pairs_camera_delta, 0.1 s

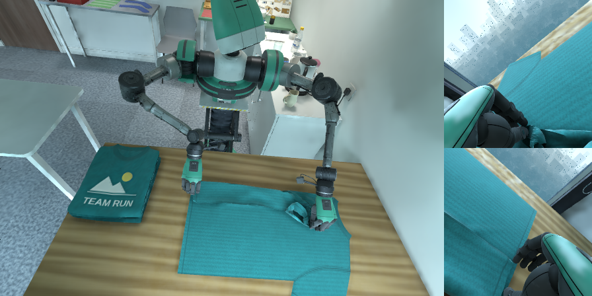R -108 157 850, -11 63 77, -2 77 -63, 39, tips 15 20 124, 21 74 125, 4 74 125, -12 75 122, -27 77 109. L 371 314 819, -10 78 62, 0 -63 78, 0, tips 15 -39 125, 21 -53 126, 4 -51 126, -13 -47 122, -28 -49 109. Base. Camera 829, 10 -64 -76

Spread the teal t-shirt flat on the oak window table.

R: position x=+0 y=+0 z=+0 grip=+1 thumb thumb_x=+0 thumb_y=+0 thumb_z=+0 index index_x=+0 index_y=+0 index_z=+0 middle middle_x=+0 middle_y=+0 middle_z=+0 ring ring_x=+0 ring_y=+0 ring_z=+0 little little_x=+0 little_y=+0 little_z=+0 | L: position x=+0 y=+8 z=+4 rotation rx=-0.9 ry=+0.2 rz=-0.3 thumb thumb_x=+3 thumb_y=-33 thumb_z=-16 index index_x=-2 index_y=+19 index_z=-8 middle middle_x=+1 middle_y=+10 middle_z=-5 ring ring_x=+0 ring_y=-1 ring_z=+0 little little_x=+0 little_y=+0 little_z=+0 | base forward=+0 left=+0 turn_left=+0.0
